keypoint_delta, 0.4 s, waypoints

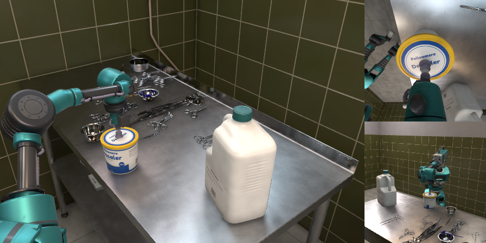R -194 563 870, 0 100 1, 64 -1 77, 40. Camera 672, 0 50 86, 100 0 0

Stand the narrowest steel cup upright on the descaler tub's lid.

R475457514509504520484492535
